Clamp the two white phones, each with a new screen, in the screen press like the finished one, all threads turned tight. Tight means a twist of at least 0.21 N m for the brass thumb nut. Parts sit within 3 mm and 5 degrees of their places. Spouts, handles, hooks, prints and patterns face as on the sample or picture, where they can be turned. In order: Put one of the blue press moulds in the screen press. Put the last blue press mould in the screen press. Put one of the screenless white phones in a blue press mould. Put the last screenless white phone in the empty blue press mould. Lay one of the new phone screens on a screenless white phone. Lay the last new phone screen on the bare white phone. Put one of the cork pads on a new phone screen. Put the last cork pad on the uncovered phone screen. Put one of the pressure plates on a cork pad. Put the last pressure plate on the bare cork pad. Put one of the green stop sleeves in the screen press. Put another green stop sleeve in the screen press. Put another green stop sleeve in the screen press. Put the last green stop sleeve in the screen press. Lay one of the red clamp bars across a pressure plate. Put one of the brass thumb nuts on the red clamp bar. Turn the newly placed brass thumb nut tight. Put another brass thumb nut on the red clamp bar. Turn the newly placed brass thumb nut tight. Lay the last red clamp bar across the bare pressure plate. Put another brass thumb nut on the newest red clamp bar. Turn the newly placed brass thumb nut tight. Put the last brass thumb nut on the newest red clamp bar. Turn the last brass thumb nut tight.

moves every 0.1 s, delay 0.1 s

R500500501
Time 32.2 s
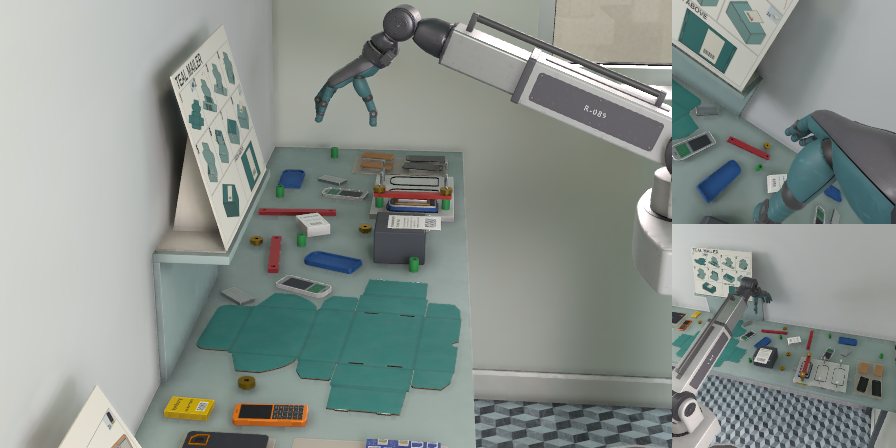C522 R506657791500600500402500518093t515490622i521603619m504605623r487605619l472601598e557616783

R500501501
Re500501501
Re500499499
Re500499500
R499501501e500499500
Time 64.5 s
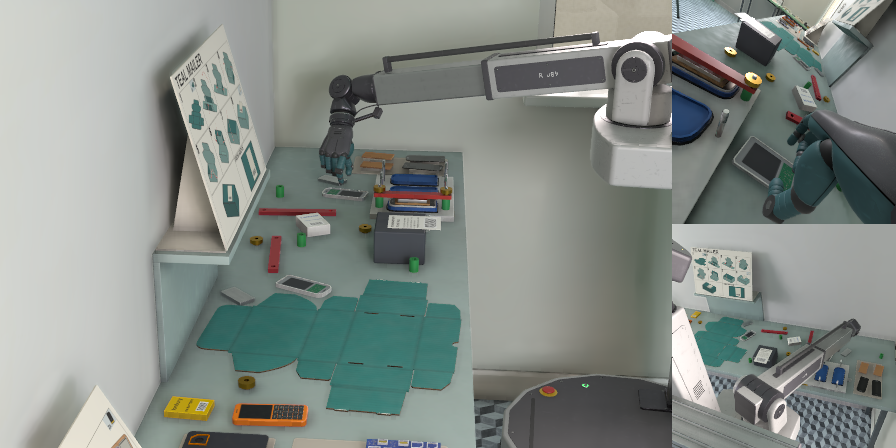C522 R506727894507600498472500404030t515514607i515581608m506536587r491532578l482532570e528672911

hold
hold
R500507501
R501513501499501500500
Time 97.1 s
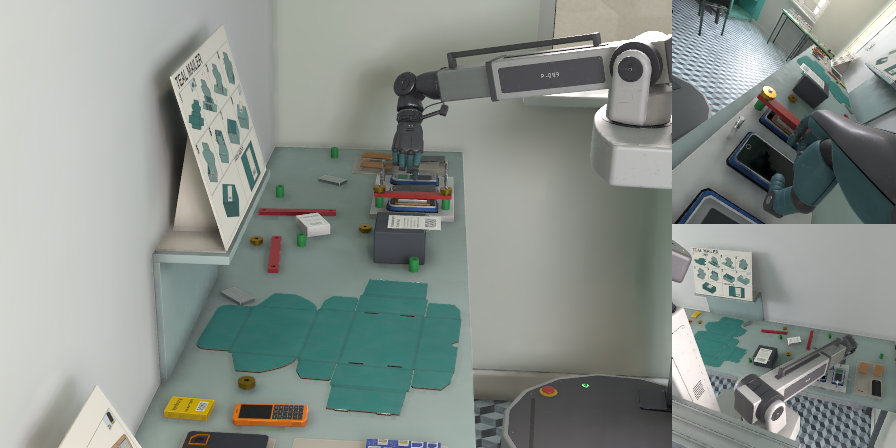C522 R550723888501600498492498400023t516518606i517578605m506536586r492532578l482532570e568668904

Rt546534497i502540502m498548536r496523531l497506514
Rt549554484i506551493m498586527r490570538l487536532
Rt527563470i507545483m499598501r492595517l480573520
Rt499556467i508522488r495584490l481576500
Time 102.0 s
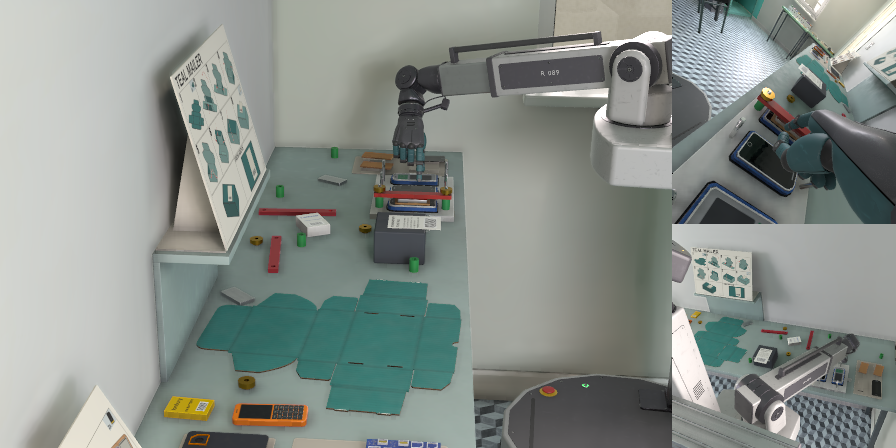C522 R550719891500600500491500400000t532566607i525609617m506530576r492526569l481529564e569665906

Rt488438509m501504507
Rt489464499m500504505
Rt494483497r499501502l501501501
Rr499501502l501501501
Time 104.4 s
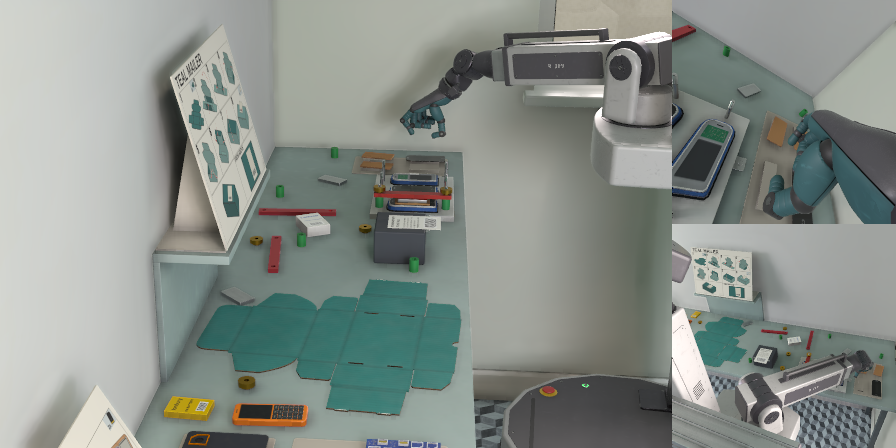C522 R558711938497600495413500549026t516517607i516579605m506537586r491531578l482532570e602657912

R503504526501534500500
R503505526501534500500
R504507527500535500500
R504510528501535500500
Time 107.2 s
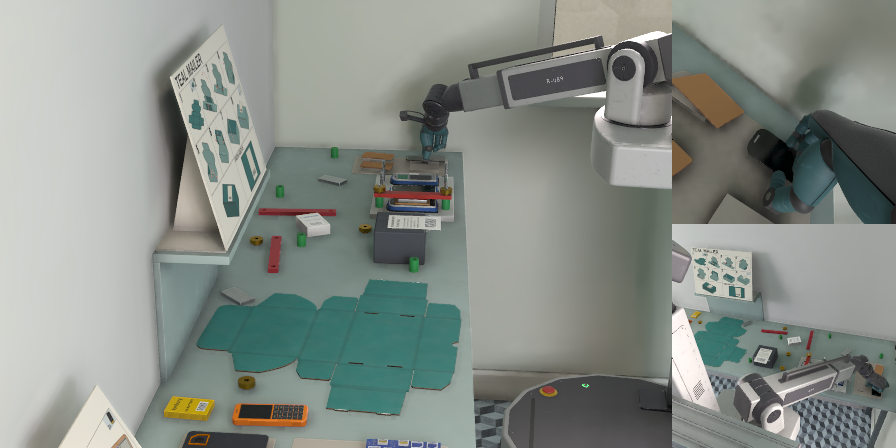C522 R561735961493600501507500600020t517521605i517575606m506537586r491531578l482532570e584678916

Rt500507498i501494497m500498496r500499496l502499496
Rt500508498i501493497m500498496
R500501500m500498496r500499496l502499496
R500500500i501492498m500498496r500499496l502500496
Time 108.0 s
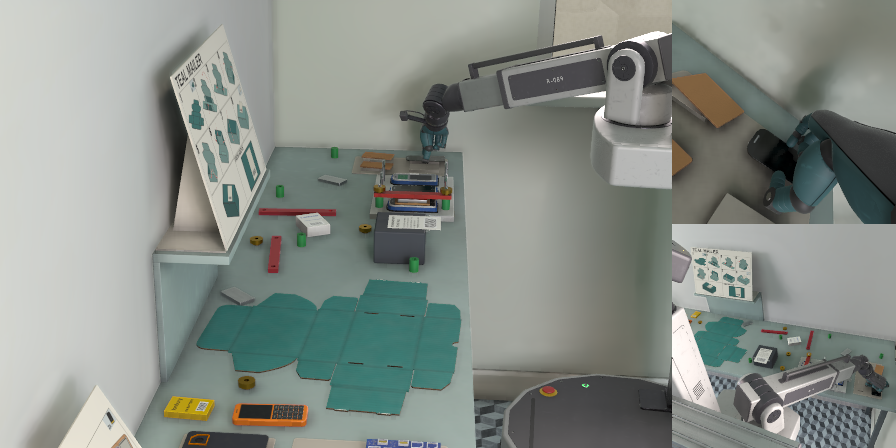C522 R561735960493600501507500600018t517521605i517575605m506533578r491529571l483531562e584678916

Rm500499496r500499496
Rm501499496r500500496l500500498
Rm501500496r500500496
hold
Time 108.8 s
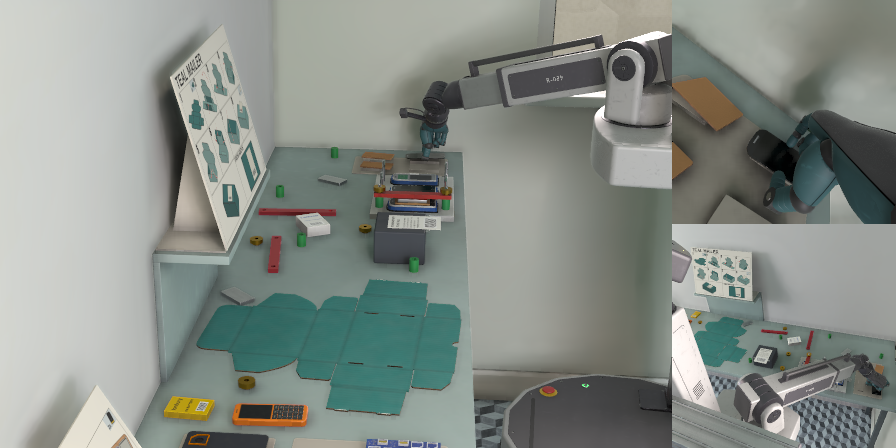C522 R561732960493600501507500600018t517521605i517575605m507532570r492528565l483531557e584676916

R497461488
R494461475
R492467463
R490478454
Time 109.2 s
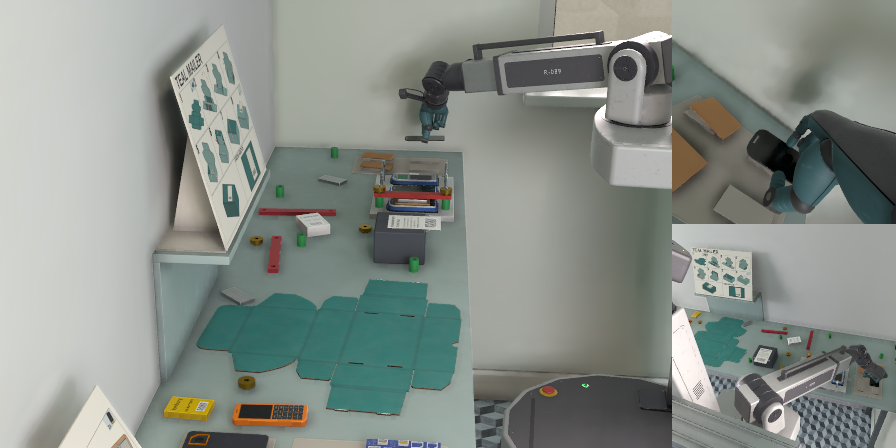C522 R560717953493600501507500600018t517521605i517575605m507532570r492528565l483531556e584664911

R489487450
R489495448
R489502447499501499500
R489509447
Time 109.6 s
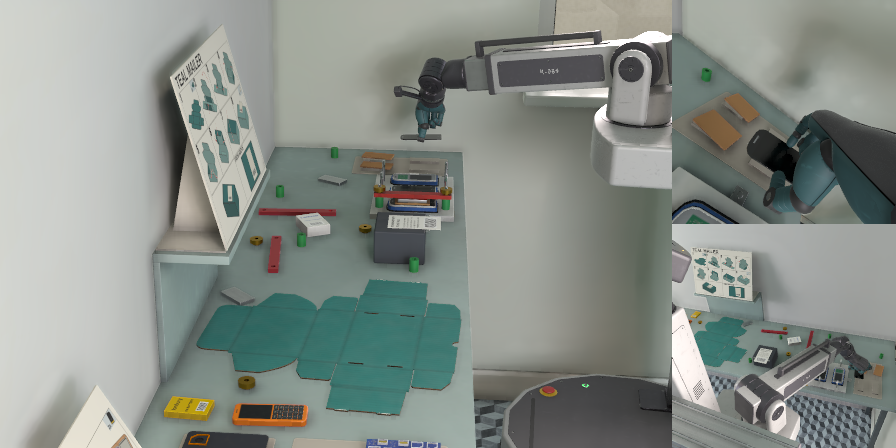C522 R556712932493600501507499600018t517521605i517575605m507532570r492528565l483531556e582658893

R489515450
R491524459
R493532469
R496530483
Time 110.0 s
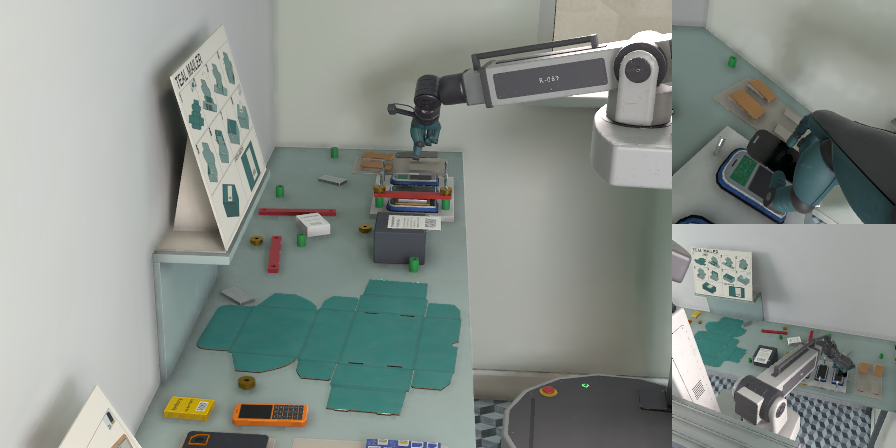C522 R551721912493600501508499600018t517521605i517575605m507532570r492528565l483531556e578665875

R498522493
R499512499
hold
hold
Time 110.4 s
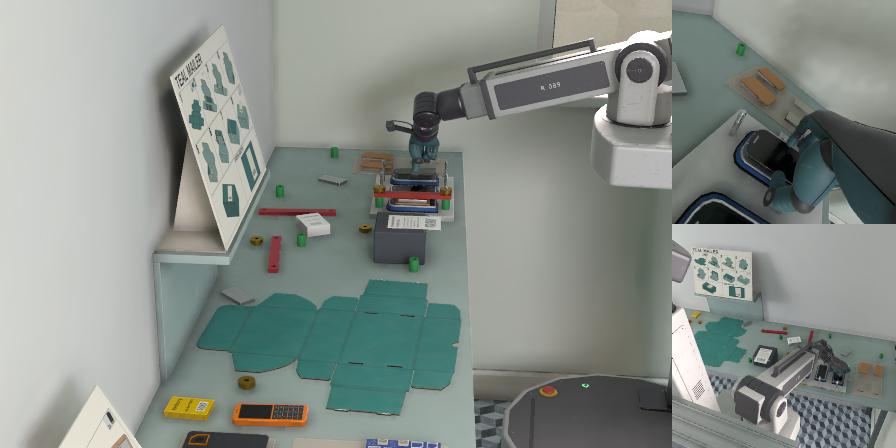C522 R551727910493600500508500600018t517521605i517575605m507532570r492528565l483531556e578670873

hold
R499501500501500501500
R499503500
R499505499501501502500
R498506499502501502500
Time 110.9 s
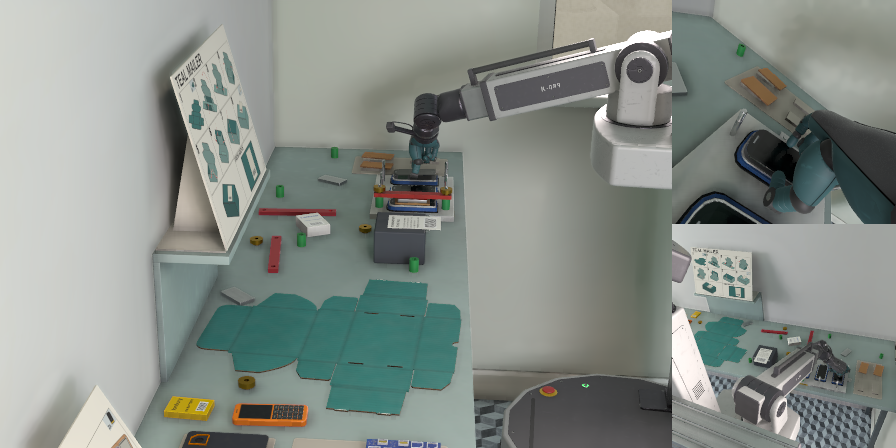C522 R551728910492600502509499600018t517521605i517575605m507532570r492528565l483531556e578671873

R498505500
R499503500
R499502500
R499502500
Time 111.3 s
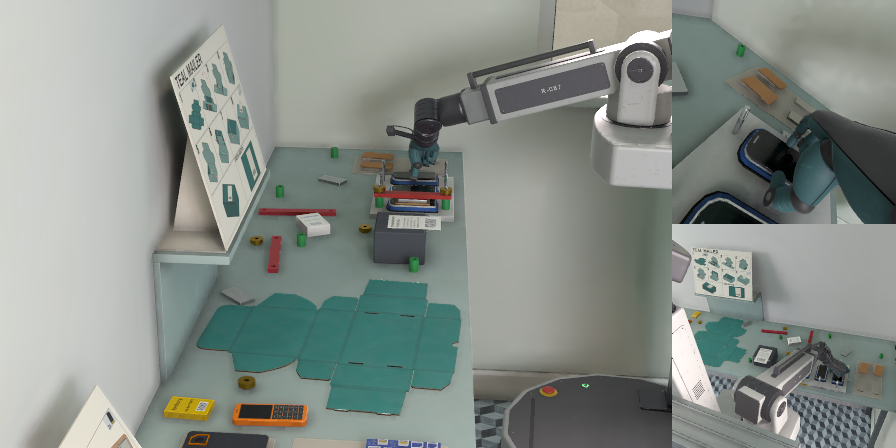C522 R550730909491600503509498600018t517521605i517575605m507532570r492528565l483531556e578673872

Rt500504499i500496499r500500499
Rt499500500i500501500r500500501l499500500
Rt500499500r499500500l499500500
Rr500500499l501500500
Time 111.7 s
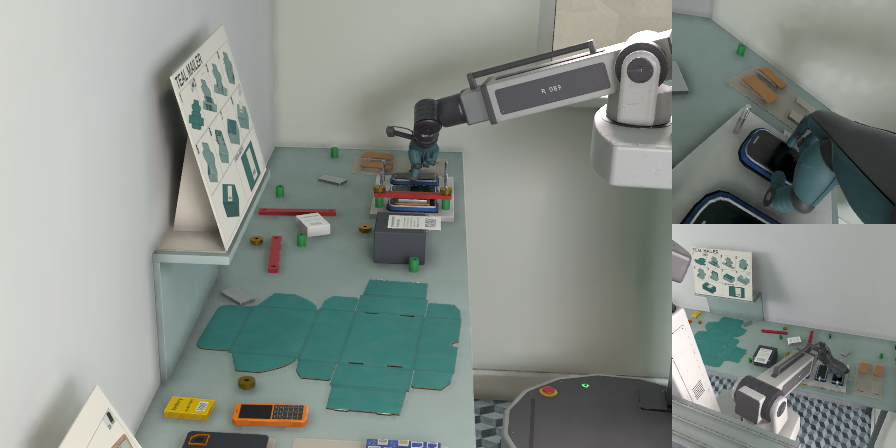C522 R550730909491600503509498600018t516521605i517576605m507532570r492528565l482531556e578673872

Rt500497501i500502500m500500503r500500502l501500502
Rm499502509r500500505l501500505
Rm499502513r500502509l499501509
Ri499501500m499502511l499500506
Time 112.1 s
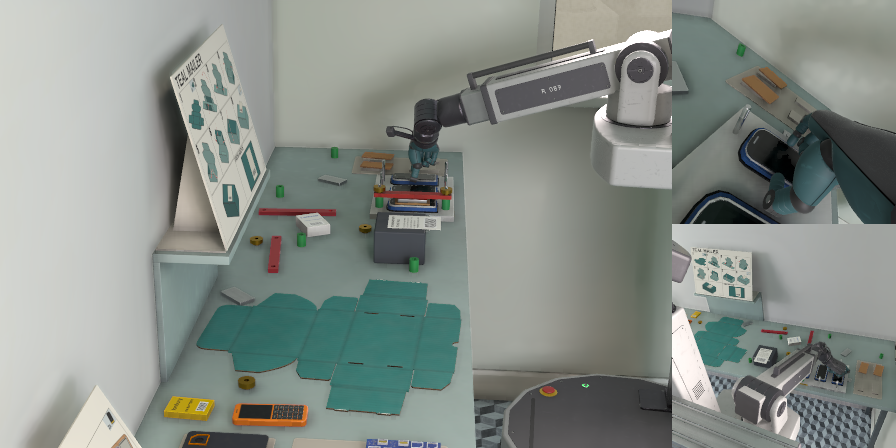C522 R550730909491600503509498600022t517519606i517577605m507533575r492528569l483530559e578673872

Rm500502508r500501504l500500506
Rm500502505r499502504l500501506
Rr499501504l500502506
Rl500501503
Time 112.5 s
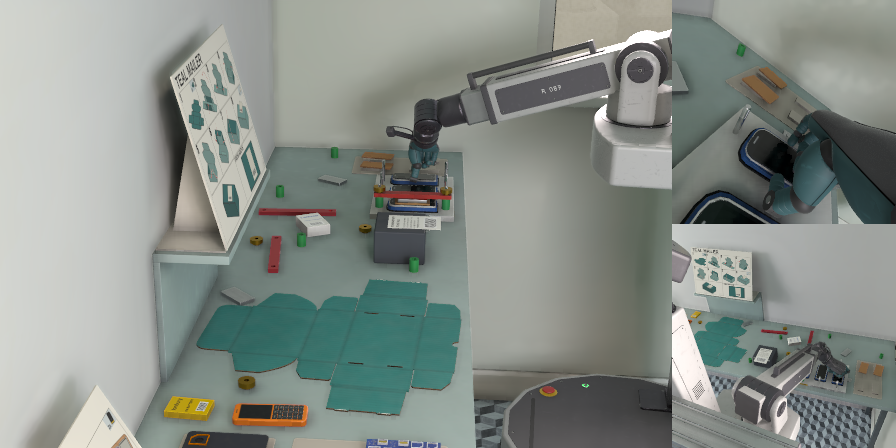C522 R550730909491600503509498600023t517518606i516578605m507535585r491531576l482531567e578673872

Rl500501502
R500497501l500501502
R500492501
R499486500499500498500
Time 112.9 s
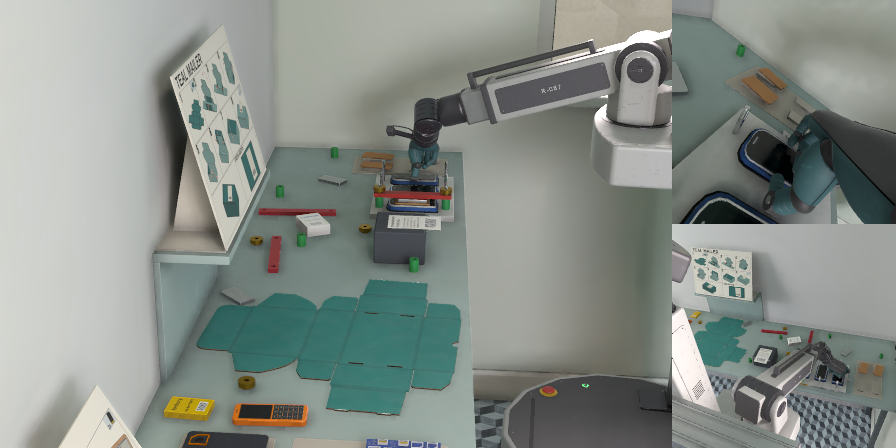C522 R550729910491600503509498600024t517518606i516578605m506536586r491531578l482532570e578673872

R498481500498500495500l500500501
R498484501498500494500
R499492501
hold
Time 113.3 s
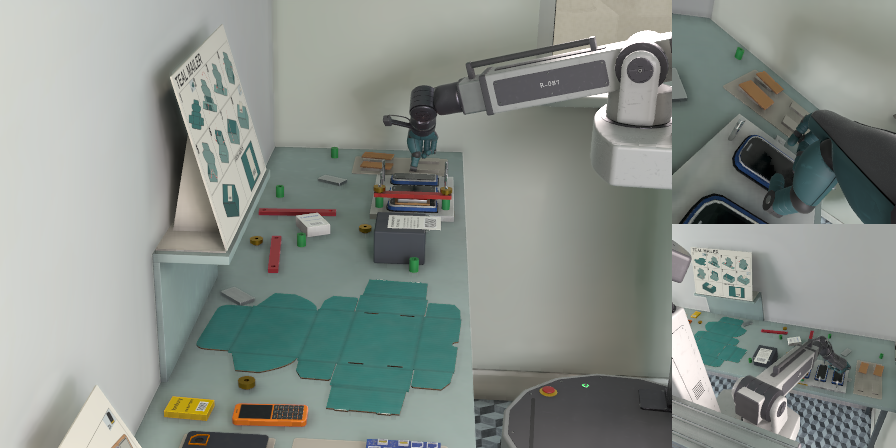C522 R550723909497600501509499600024t517518606i516578605m506536586r491531579l482532570e576667873

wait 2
Rt504502501i500503501m500501502
Rt526515504i500519505m499506515r500503507l500501502
Rt546535497i503538503m497548536r497522529l497506514
Rt548554483i508552491m497587527r493571537l487536531
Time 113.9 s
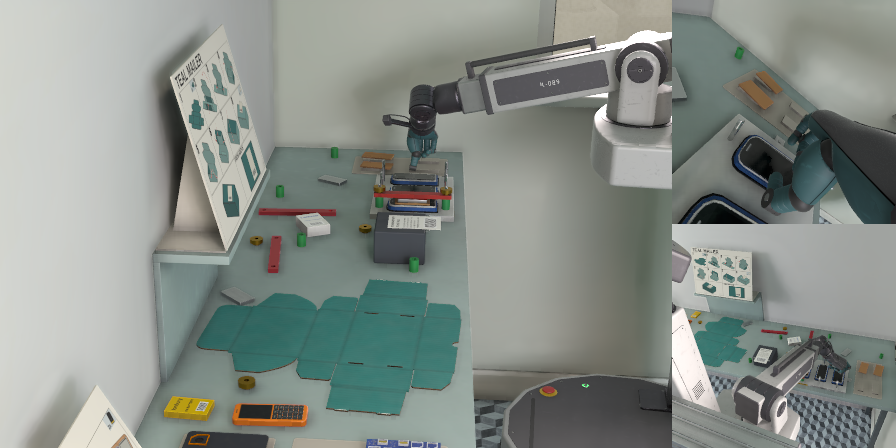C522 R550723909497600501509499600024t523521608i516583607m506537590r491531580l482532571e576667873

Rt526563469i507543484m499598500r492597514l478573520
Rt497556468i508523487r495587487l481580496
Rt487536477i505508492l488555481
Rt489516490i503501498m501507495l497522484
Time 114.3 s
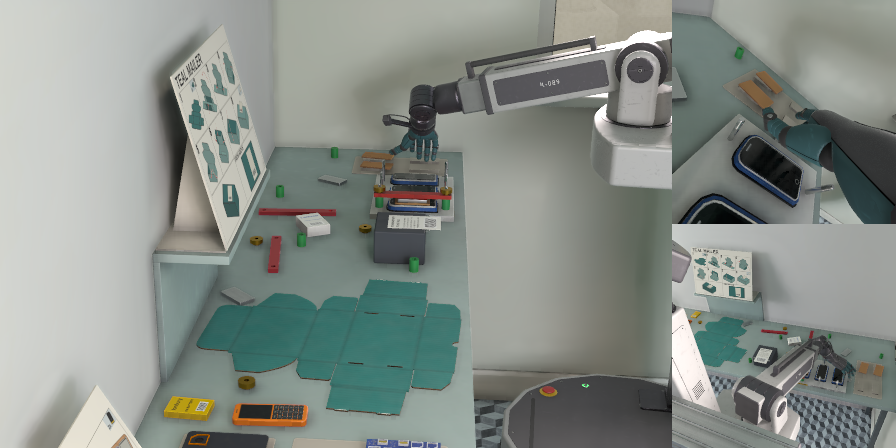C522 R550723909497600501509499600029t568594579i525637596m504639607r483631603l460608593e576667873

Rt494499504i502494506m500480513r500497503l500504496
Rt492488515i502486513m501430517r502460522l502482513
Rt484481519i503481516m501397487r506410510l510442518
Rt477482515i502480514m501410458r508399472l518419494
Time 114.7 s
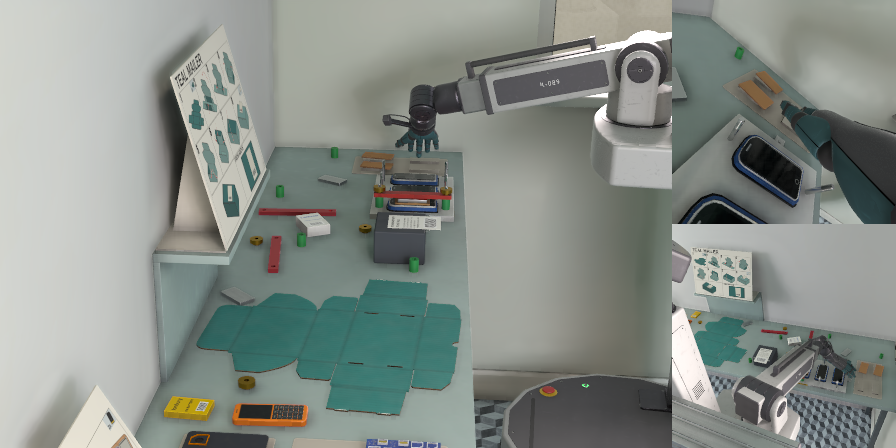C522 R550723909497600501509499600012t557599580i527632601m504619619r483629604l460616587e576667873

Rt480488508m501450452r506427452l518430472
Rt488493503i500491504l514464467
Rt496496501r501494482l507489478
Rt499498499m500500497r500499497
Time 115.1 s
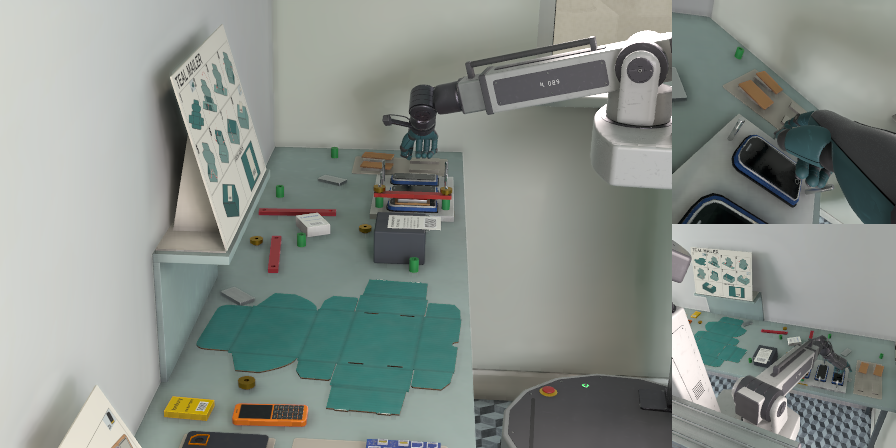C522 R550723909497600501509499600000t534581595i529612615m506529577r491527574l479531575e576667873

R500501497t500498500r500499498l501499494
R502502490500500499500t500499499m500500499l502500497
R505503480500500498500
R507504472499500498500r500500499
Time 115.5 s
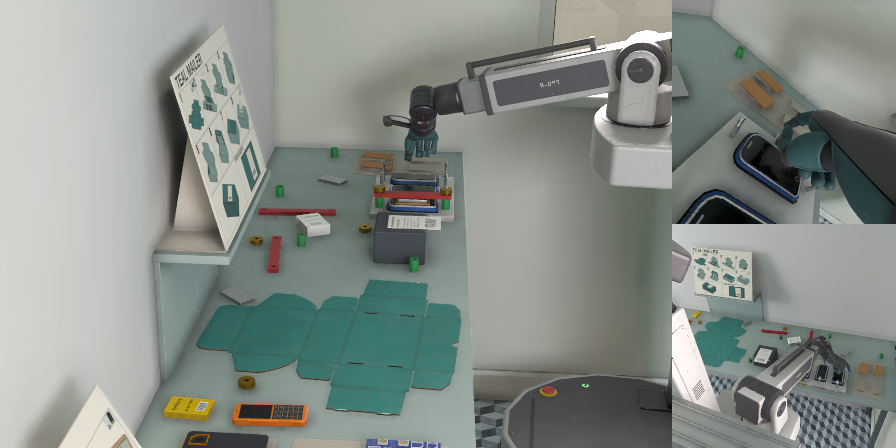C522 R551723908497600501509499600000t533578595i529610615m506529574r492526569l480529565e576667871

R507507472499500498500
R506511479
R503512488
R500510495
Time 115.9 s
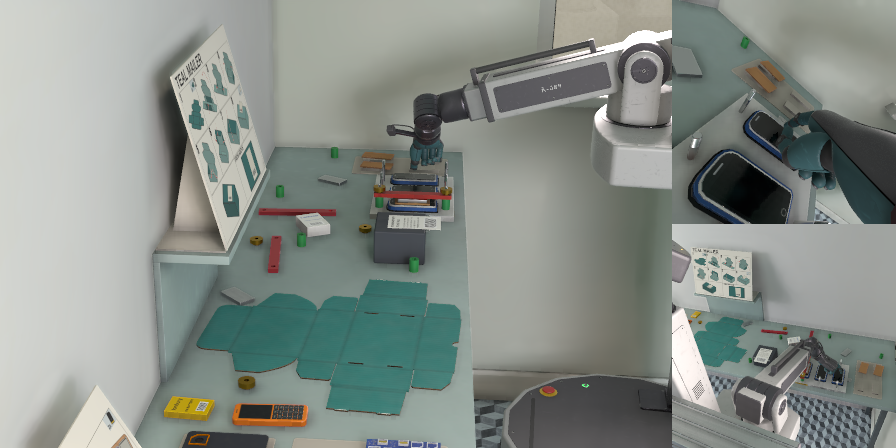C522 R554727896500600501509499600000t533578594i529610615m506529574r492526568l481529565e578670862

R500506500
R502502501
R503501501
R503501501
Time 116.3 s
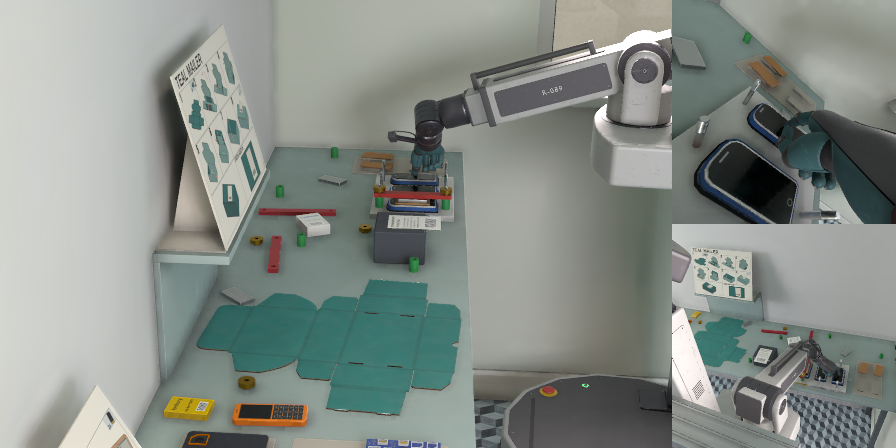C522 R554729896499600501509499600000t533578594i530611615m506529574r492526568l481529565e579671862

R502501502i499500501
R501501503
R500501504i498499501
R500501504
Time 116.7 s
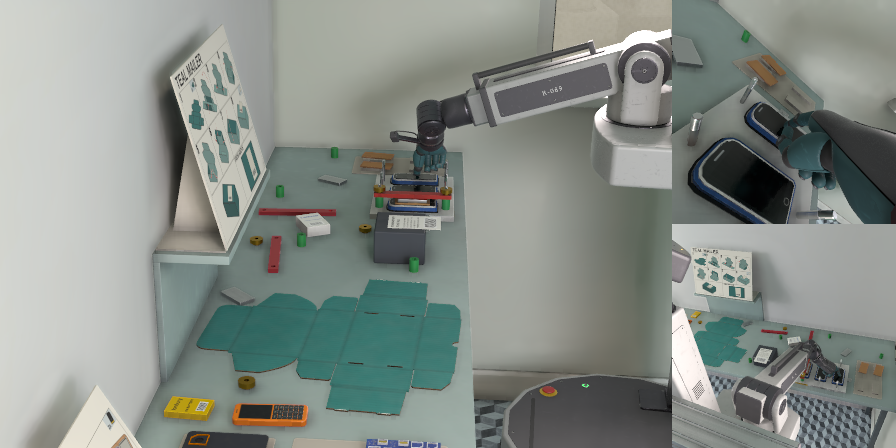C522 R556729896500600501509499600000t533578594i530611615m506529574r492526568l481529565e580671862

R499500503i499498501
R498500501i499499500
R497501499i500501500
R496501498
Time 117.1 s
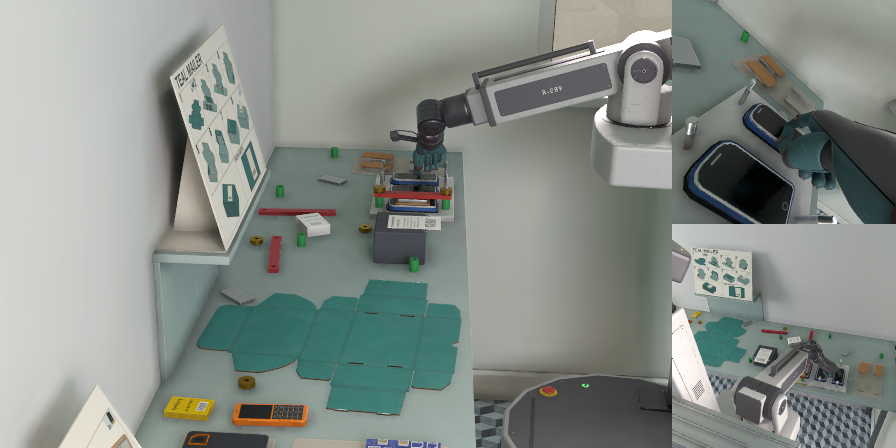C522 R555729897500600501509499600000t533578594i528610616m506529574r492526568l481529565e579671863

R497496498
R498487500i500495501
R496481508i500499500
R491480521
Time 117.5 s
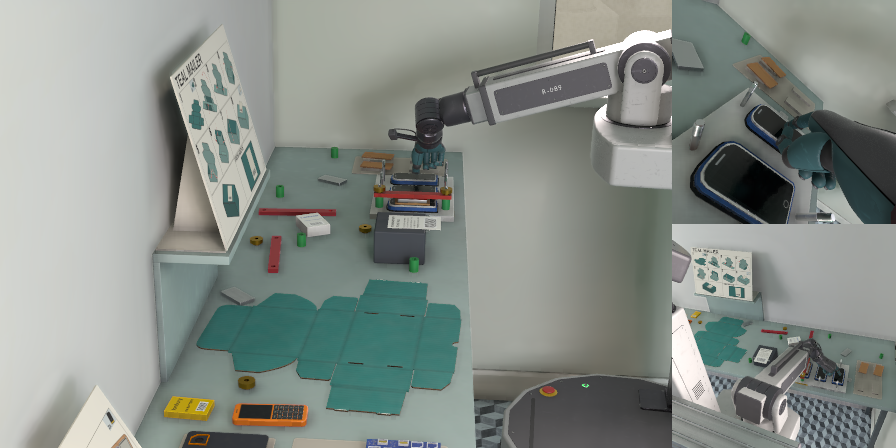C522 R554725896500600500509500600000t533578594i528609617m506529574r492526568l481529565e579667863

R488484527i501502499
R490491525
R493497517
hold
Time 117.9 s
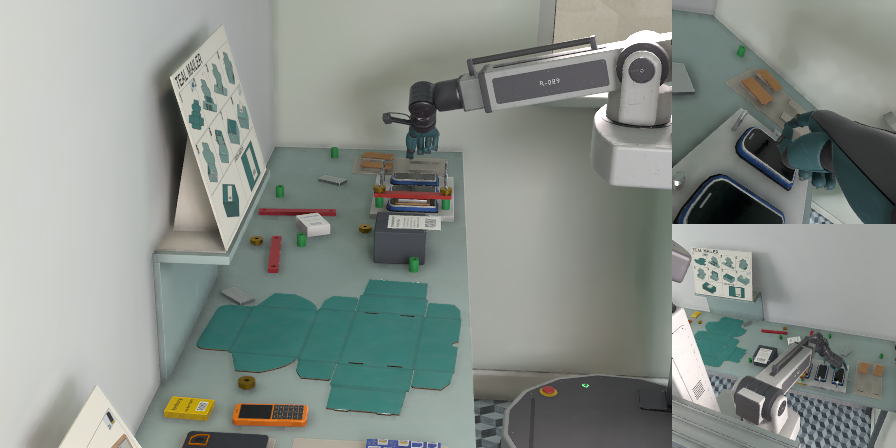C522 R551720905500600500509500600000t533578594i529610616m506529574r492526568l481529565e575664870

hold
hold
Rt500498502i499500500
Rt499483515i496498501m500501502r500500501
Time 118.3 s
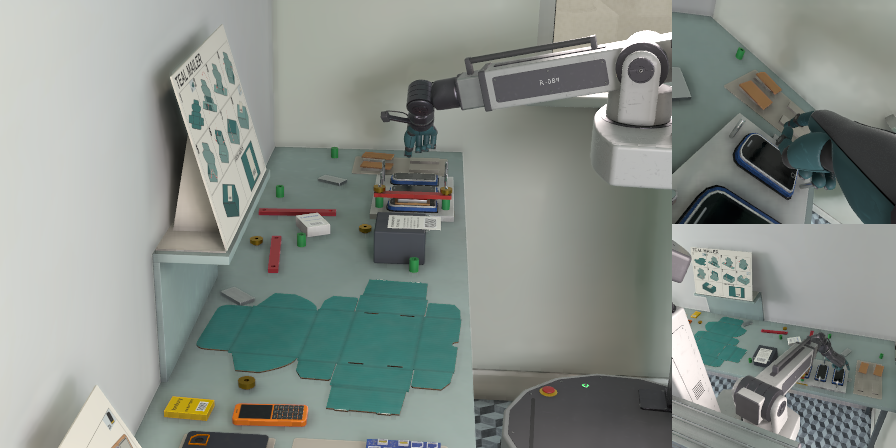C522 R550719907500600500509500600000t533578594i529610616m506529574r492526568l481529565e574664871

Rt493454528i492496502m500503506r500501502l501501501
Rt489429527i491494503m501505509r500502504l501502503
Rt487431514i490495502m501503508r499504508l501502503
Rt488453503m500505508
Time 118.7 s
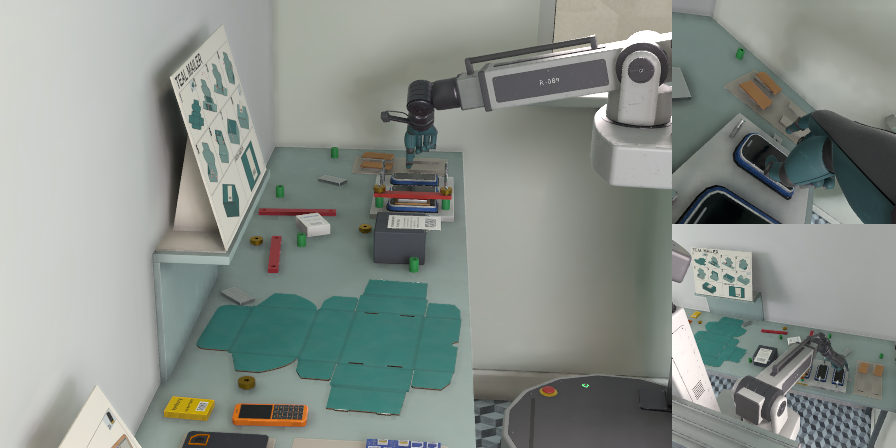C522 R550720907500600500509500600027t526527624i520606618m506532581r492527571l481530566e574664871

Rt492474497l501501502
Rt495489498r500502502l501502503
hold
R499496502t499502499i500497501
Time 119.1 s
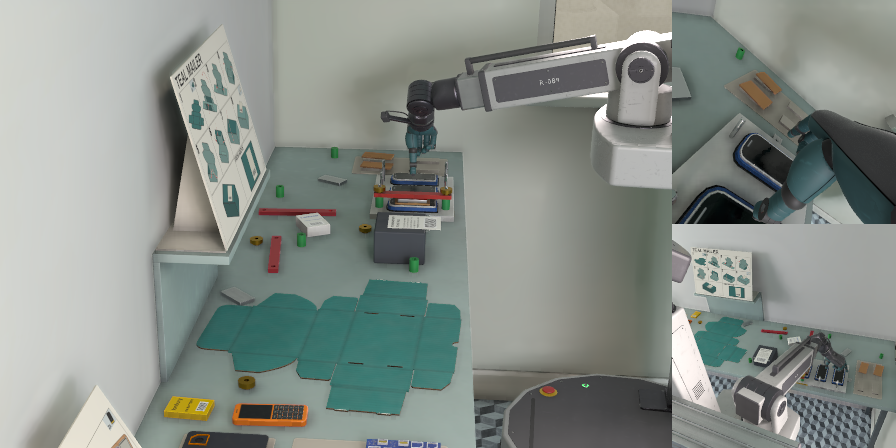C522 R550720907500600500509500600064t515491622i515604618m506536587r491531578l482532569e575664871

R498488504t500507500i500494502
R494483509500501500500t500510500i500491503
R489484517500502501500t500510500i500490503
R485488524500502501500t500510496i500491499
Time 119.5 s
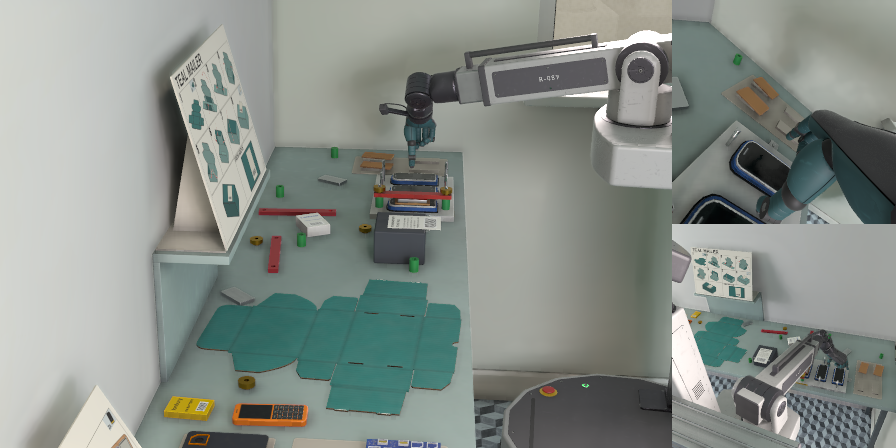C522 R549714909499600500510500600053t515499622i515597621m506536587r491531578l482532570e574660872

R483492527500502501500t500511489i500490492
R483495528500503501500t500510487i500489487
R483497528500503501500t501509488i501489485
R483499529500503502500i500496493
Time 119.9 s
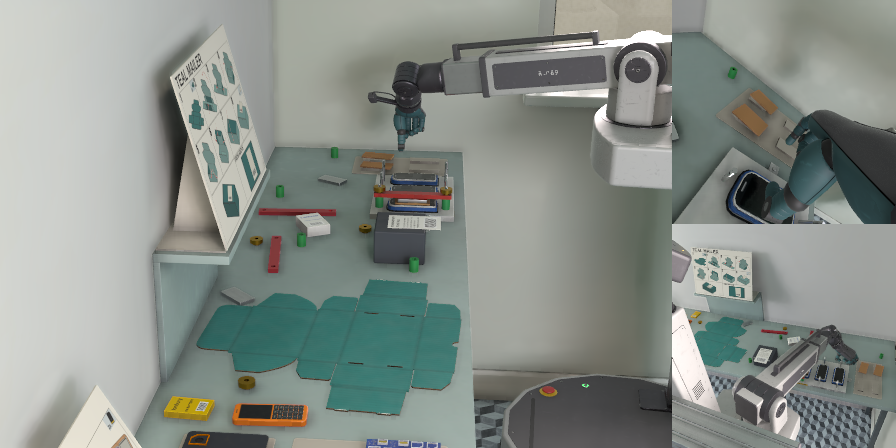C522 R542711920498600500514500599032t515512611i515583612m506536587r491531578l482532570e567658882

R483501529501503502500t501506496i501496495
R483503528501503502500t500502499i500499499m500500499
R483505527501503501500t500505499i501495498m500499496r500499496l501500498
R483508527500503501500t500501500i500499499m501500500r500500499l500500501
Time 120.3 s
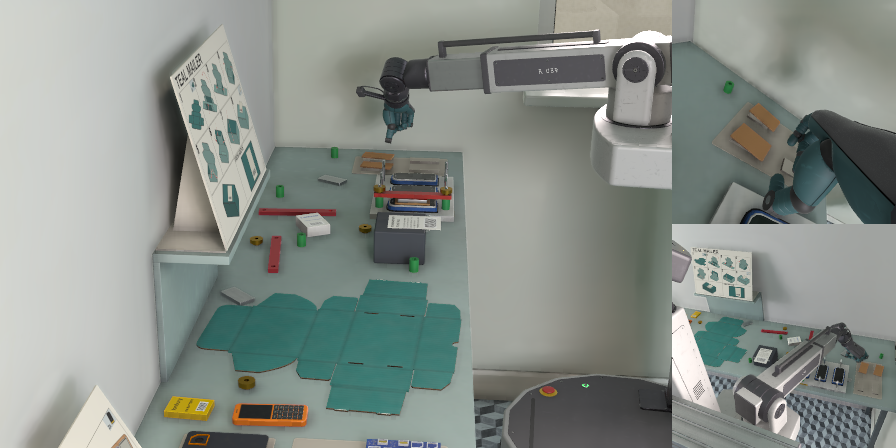C522 R535712932496600500518500598024t517518606i516578606m506536587r491531578l482532570e559658892

R484512526500503501500t500502500l500500501
R487517523501503501500t500499500m500501502r500500501
R489523518501503501500
R492524512
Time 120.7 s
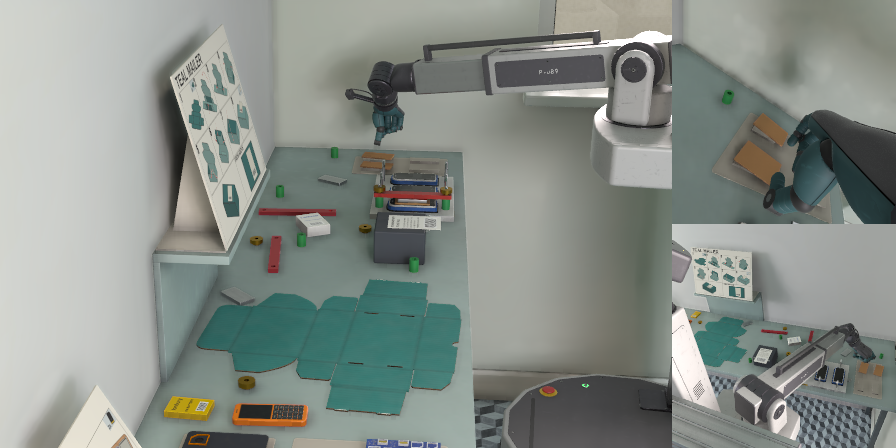C522 R529719943495600501523500597022t516519606i516577605m506536587r491531578l482532570e550665903

R496522506500501501500
R499515502
hold
R500502500
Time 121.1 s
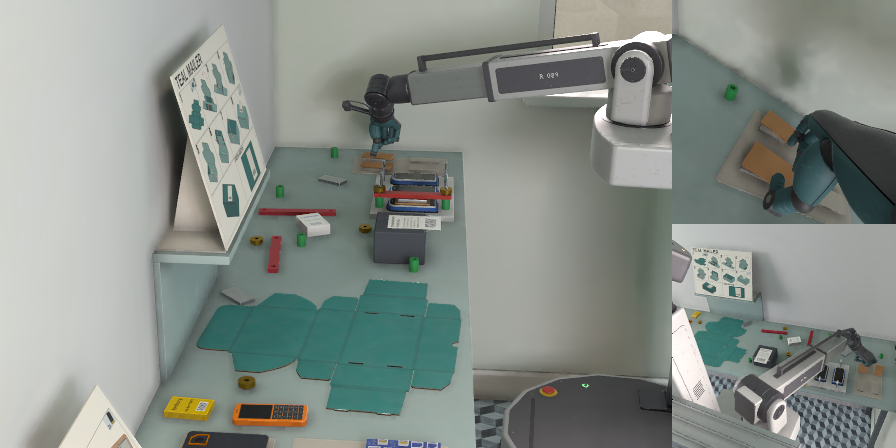C522 R528726945494600501524500597023t516519606i516577605m506536587r491531578l482532570e549670905

hold
hold
R498506500
R498512500501501501500
R498517500
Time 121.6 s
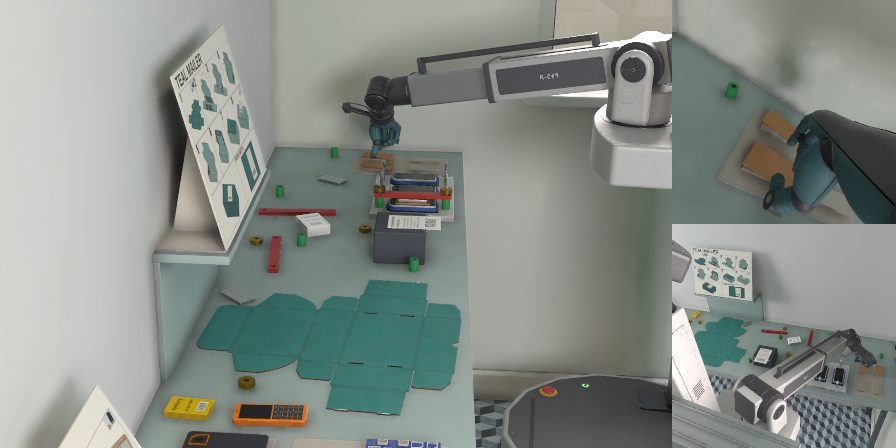C522 R528728945493600502524500597023t516519606i516577605m506536587r491531578l482532570e549673905

R499519500
R499516501
R500510501
R500505500
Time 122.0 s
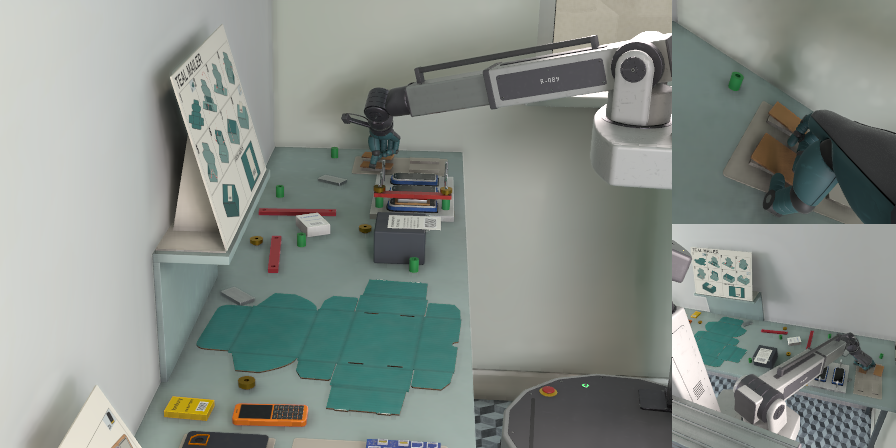C522 R527734945493600502524500597023t516519606i516577605m506536587r491531578l482532570e549677905

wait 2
Rt500501499i500498500
Rt501504498i501495500
hold
Rt501504499i501495500
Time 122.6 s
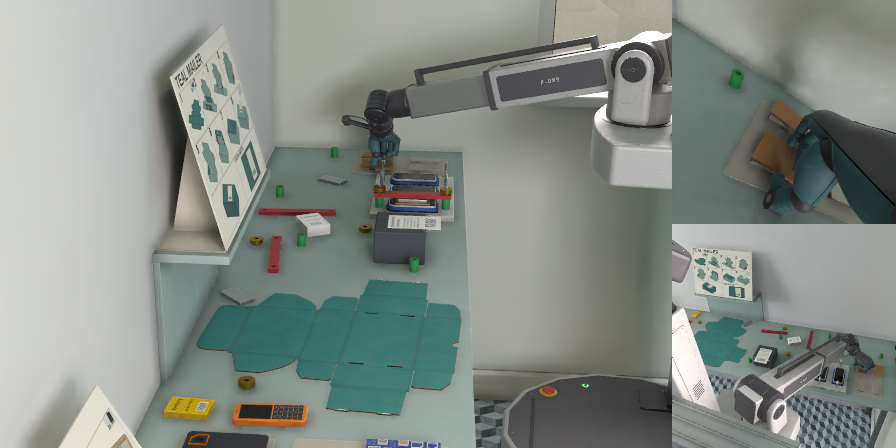C522 R527735945493600502524500597019t517521605i517574605m506536587r491531578l482532570e549679905

Rt499500500i500495500
Rt500502499i500498499
Rt500505499i500495498m500499497r500499497l501500498
Rt500508498i501493497m500498496r500499496l502499496
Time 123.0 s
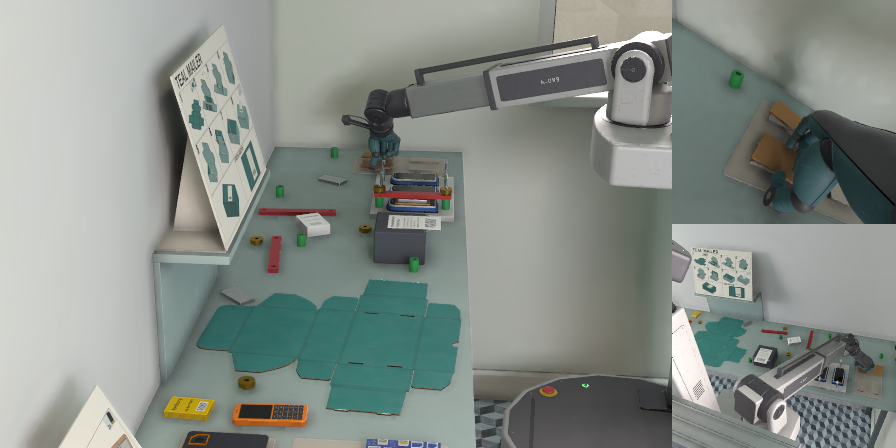C522 R527734945493600502524500597018t517522605i517573606m506536587r491531578l482532570e549678905

Rm500498496r500499496
Ri501492497m500498496r500499496l502499496
Rm500498496r500499496l501499496
R500499500m500499496r500499496
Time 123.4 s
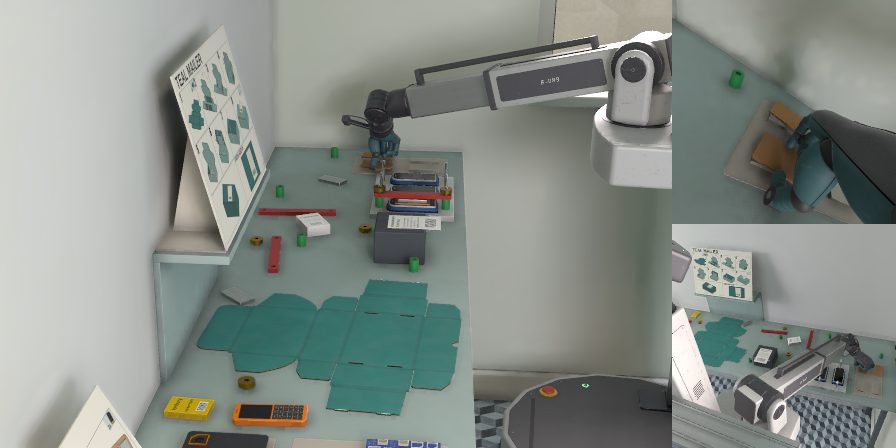C522 R527735945493600502524500597016t517522605i517573605m506534582r492530574l483531565e549678905

Rm500499496r500499496l501500496
R499499501m501499496r500499496l501500497
R499499501m501499496r500499496l501500497
Rm500499496r500499496l500500498
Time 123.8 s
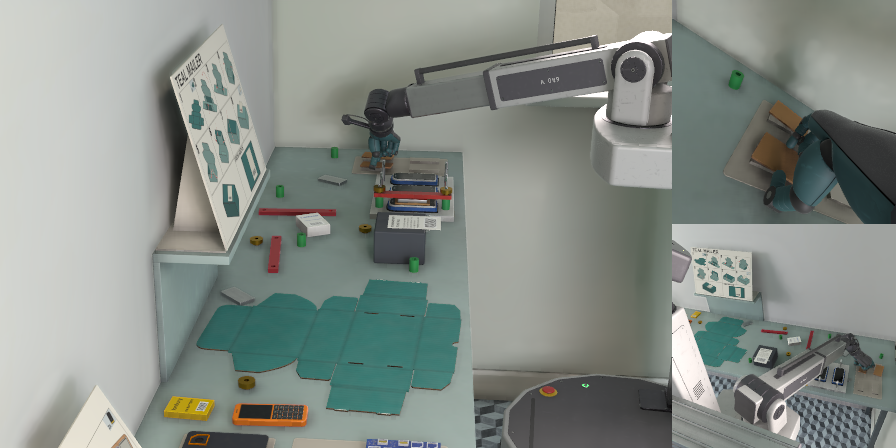C522 R527734945493600502524500597016t517522605i517573605m507533576r492529569l484530560e549678905

Rm500499496r500499496
hold
Rm500500497r500500497l500501499
R500498500
R500491500
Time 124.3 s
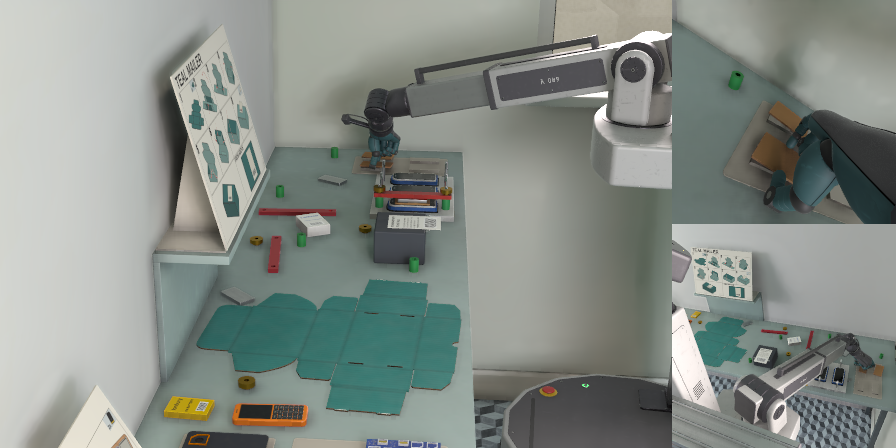C522 R527734945493600502524500597015t517522605i517573605m507532572r492528566l483530558e549678905

R500481499m500501499r500501497l501500500
R503468496500498500500
R507459490500497500500
R514460478500496500500
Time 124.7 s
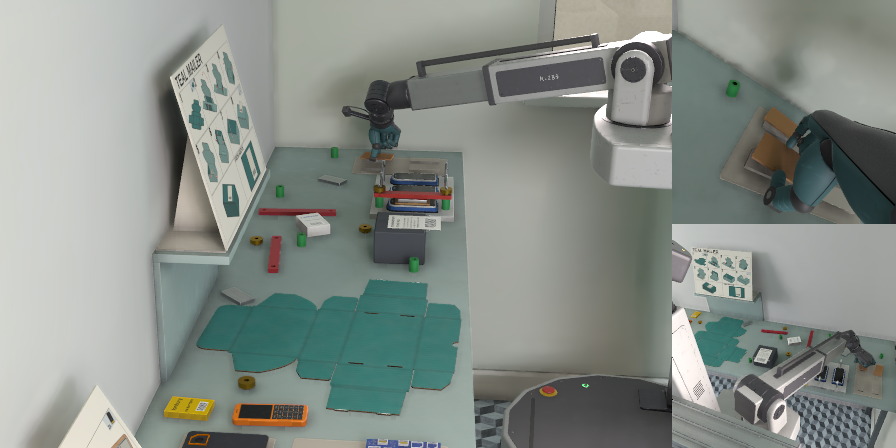C522 R528726944493600502523500597016t517522605i517573605m507533570r492529565l483531557e550671904

R521468467500496499500
R527480460500496499500
R529491457499495500500
R530502456499495500500
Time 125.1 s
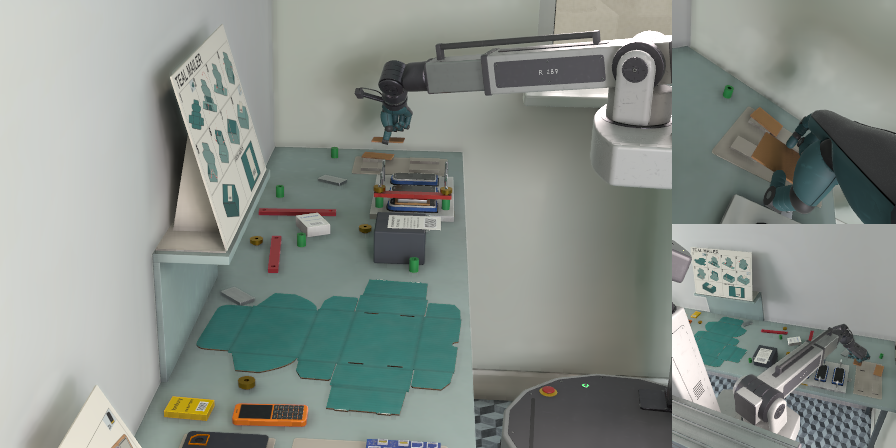C522 R536713932493600502518499598016t517522605i517573605m507533570r492529564l483531556e560660892

R529511456500496500500
R525522463500496499500
R518530472499497499500
R510530485499498500500
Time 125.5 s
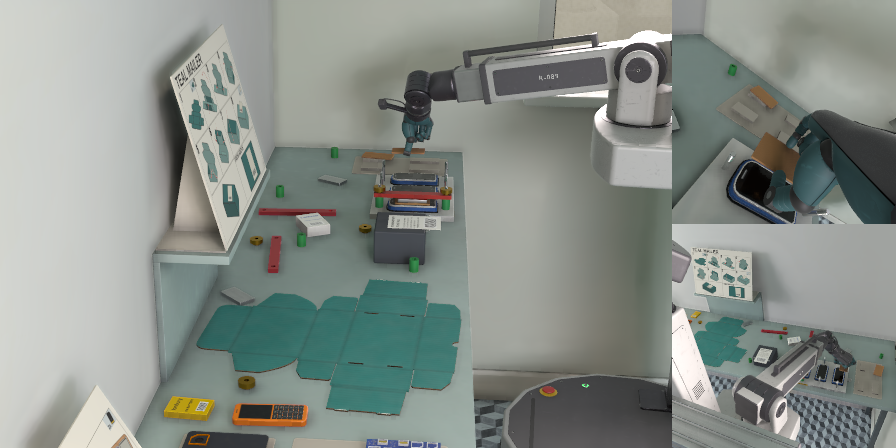C522 R548717914492600502511499599016t517522605i517573605m507533570r492529564l483531556e575662877

R504523495499499500500
R500513499
hold
hold
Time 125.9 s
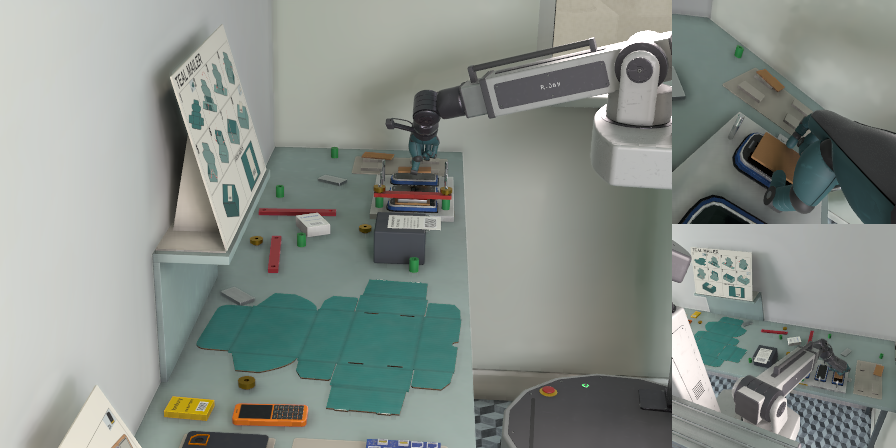C522 R551726910493600501509500600016t517522605i517573605m507533570r492529564l483531556e578669873

hold
R500501501501500500500
R500503501502500501500
R500505500502500502500
R500506500502500502500
